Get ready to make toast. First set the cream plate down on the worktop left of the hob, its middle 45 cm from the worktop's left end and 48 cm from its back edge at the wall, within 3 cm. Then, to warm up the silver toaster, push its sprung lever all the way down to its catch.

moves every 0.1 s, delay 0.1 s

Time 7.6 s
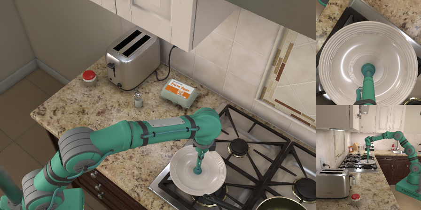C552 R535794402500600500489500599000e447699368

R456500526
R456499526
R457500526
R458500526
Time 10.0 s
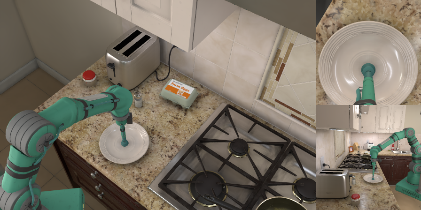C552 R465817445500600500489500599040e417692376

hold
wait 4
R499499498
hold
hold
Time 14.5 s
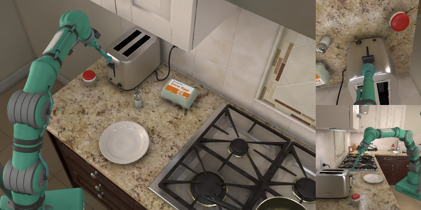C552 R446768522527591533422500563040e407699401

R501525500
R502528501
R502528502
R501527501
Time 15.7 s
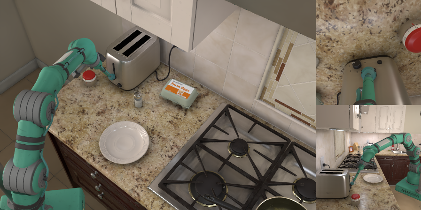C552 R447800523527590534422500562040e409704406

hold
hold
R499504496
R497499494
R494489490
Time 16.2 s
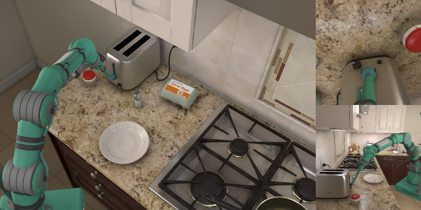C552 R447800523527590534422500562040e408704406

R491478487
R488467484
R486459482
R485457481
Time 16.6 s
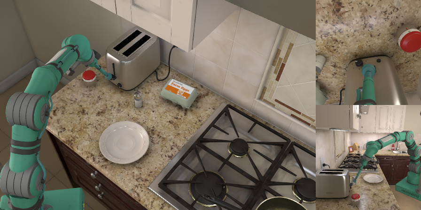C552 R443789517527590533422500563040e406700400

R485460481
R487465483
R490471486
R493480490
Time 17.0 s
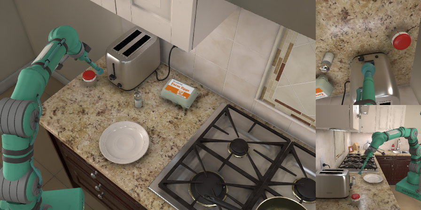C552 R436773510527590534422500562040e403693390

R496488494
R499494497
R500497498
hold
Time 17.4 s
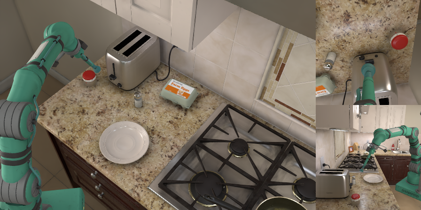C552 R435768508527590533422500563040e402692387

hold
hold
hold
hold
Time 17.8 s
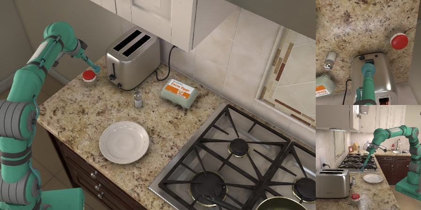C552 R435768508527591533422500563040e402692387

hold
hold
hold
hold
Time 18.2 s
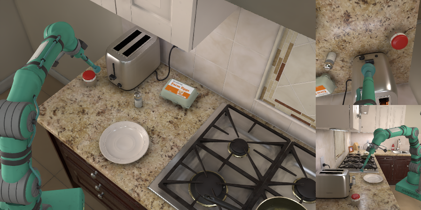C552 R435768508527590533422500563040e402692387

done
